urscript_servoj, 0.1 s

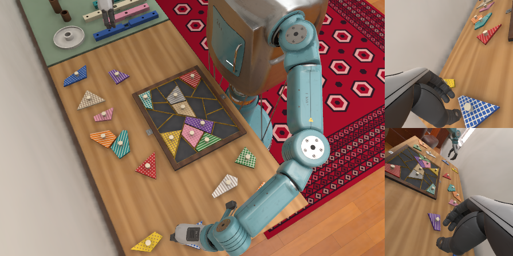R joints 66 78 -55 105 110 -67 -44, 448 -339 182, 0 0 -100, 42 91 0, 25, tips 15 27 124, 21 67 125, 4 66 125. L joints 66 60 -57 53 105 -60 -56, 567 497 73, 0 0 -100, -82 58 0, 25, tips 15 -27 124, 21 -66 126, 4 -67 125. Torso joints 287. Base. Camera 614 622 986, -22 -42 -88, -87 49 -1
servoj([1.1577, 1.3601, -0.9585, 1.8321, 1.9142, -1.1740, -0.7701]) # right
rq_move(190) # right
set_thumb([0.015, 0.027, 0.124]) # right
set_index([0.021, 0.067, 0.125]) # right
set_middle([0.004, 0.066, 0.125]) # right
servoj([1.1490, 1.0454, -0.9994, 0.9168, 1.8376, -1.0463, -0.9776]) # left
rq_move(190) # left
set_thumb([0.015, -0.027, 0.124]) # left
set_index([0.021, -0.066, 0.126]) # left
set_middle([0.004, -0.067, 0.125]) # left
set_torso([0.287])
set_base([0.000, 0.000, 0.0000])

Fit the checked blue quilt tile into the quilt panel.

rq_move(189) # right
set_middle([0.004, 0.067, 0.125]) # right
servoj([1.0693, 1.0282, -0.9870, 0.9232, 1.8511, -0.9774, -1.0031]) # left
rq_move(192) # left
set_thumb([0.015, -0.028, 0.124]) # left
set_index([0.021, -0.065, 0.126]) # left
set_middle([0.004, -0.065, 0.125]) # left
